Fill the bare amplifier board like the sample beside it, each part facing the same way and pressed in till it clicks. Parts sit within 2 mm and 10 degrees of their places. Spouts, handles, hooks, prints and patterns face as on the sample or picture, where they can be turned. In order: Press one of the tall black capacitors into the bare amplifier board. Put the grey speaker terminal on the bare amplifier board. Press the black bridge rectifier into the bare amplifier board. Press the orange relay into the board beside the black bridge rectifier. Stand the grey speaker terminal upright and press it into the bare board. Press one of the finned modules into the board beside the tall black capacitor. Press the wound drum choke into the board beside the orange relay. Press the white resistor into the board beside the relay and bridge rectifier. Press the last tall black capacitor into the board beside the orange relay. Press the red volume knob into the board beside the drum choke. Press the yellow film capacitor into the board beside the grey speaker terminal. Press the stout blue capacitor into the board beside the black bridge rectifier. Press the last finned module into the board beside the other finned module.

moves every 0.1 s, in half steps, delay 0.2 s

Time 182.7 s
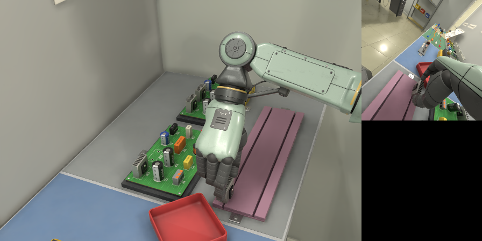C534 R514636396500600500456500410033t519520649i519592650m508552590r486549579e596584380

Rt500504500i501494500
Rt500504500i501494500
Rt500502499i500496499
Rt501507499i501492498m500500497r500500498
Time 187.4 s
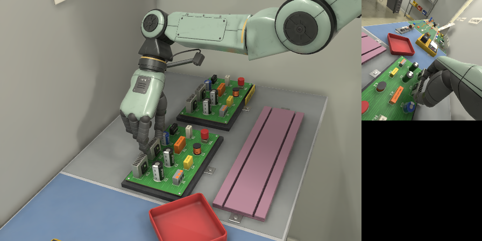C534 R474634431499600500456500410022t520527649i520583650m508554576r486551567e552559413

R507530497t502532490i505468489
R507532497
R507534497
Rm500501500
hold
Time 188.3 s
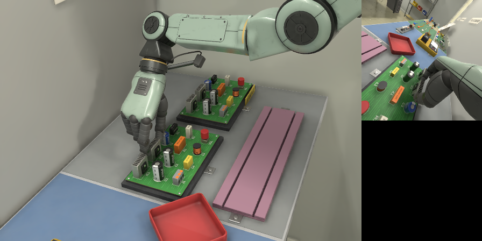C534 R474635431499600500456500410022t520527648i520583650m508554576r486551567e552559413

R501496498t501521496i503479495
Rt501519496i503480495
R500496500i503481495
Rt501518496i503482495
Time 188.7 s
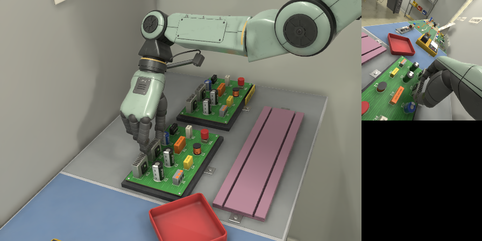C534 R474634430500600500456500410023t520526649i520583650m508554576r486551567e552560412

hold
Ri502483496
Rt500517497
Rt500513497i501487497
R500500500t500504499i501495499
R500504500t501500500i501500500
R502502501t500499500i500501500
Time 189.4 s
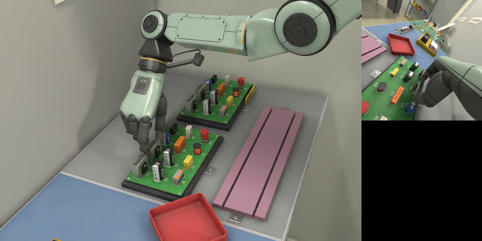C534 R474634430500600500456500410024t520526649i520583650m508554576r486551567e552560412

R502498501i500501500
R501492498t500499500i500501500
R501480498t500497500i500502500
R500460500t500496500i500503500
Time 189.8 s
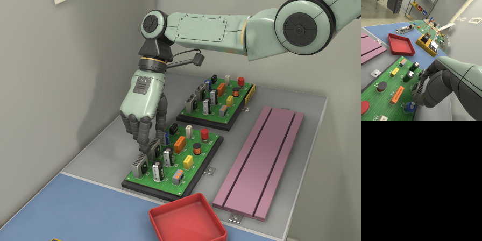C534 R474634431500600500457500410027t520524649i520586650m508554576r486551567e552559412

R501442503t500498500i500503500m500499503r500499502
R504440512t500501500m500498508r500499506
R510450527m500498509r500499507
R518470552t499502500m500499509r500499507
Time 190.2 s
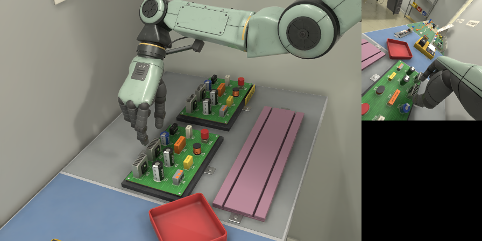C534 R474624431500600500457500410031t520521649i520589650m508554577r486551568e553561411

R524488573m500500506r500499506
R527498576r500498505
R524498573m500500502
R518498552
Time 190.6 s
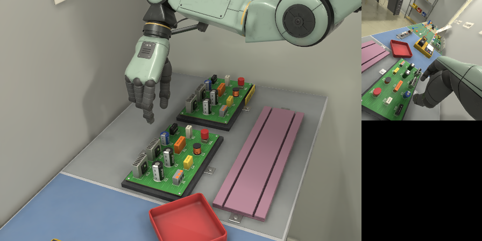C534 R478618444500600500456500410028t519523649i520589650m508552588r487549577e553558417

R510500529
R504500512
R501500503
hold
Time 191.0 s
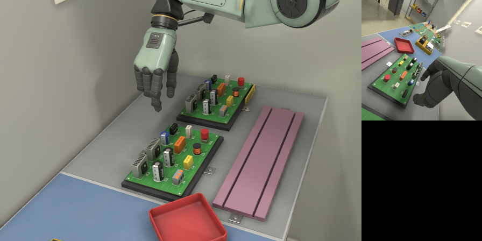C534 R482618454500600500457500410028t519523649i520589650m508552589r487548579e553552425

R500500500
hold
hold
hold
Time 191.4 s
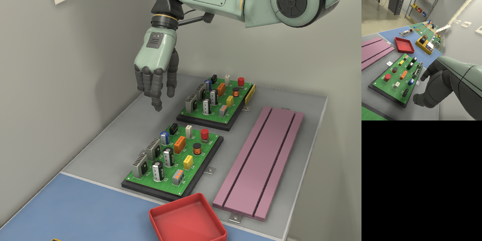C534 R482618454500600500457500410028t519523649i520589650m508552589r487548579e553552425

hold
hold
hold
hold
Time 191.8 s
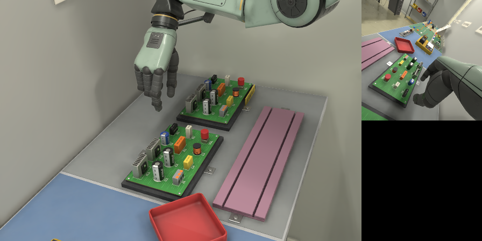C534 R482618454500600500457500410028t519523649i520589650m508552589r487548579e553552425

done
